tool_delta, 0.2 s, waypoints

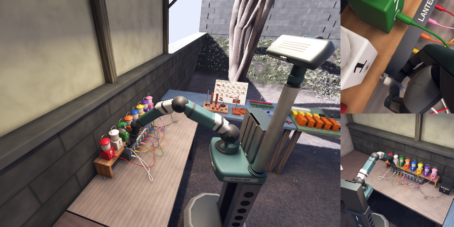R -317 849 911, -51 72 -47, 23 64 74, 1, tips 19 35 106, 19 56 108, 6 46 62. Base. Camera 1752, 1 51 86, 100 -2 0

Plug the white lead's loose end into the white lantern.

R507500501501502500499t501508496i501492496m500500500 B500500500
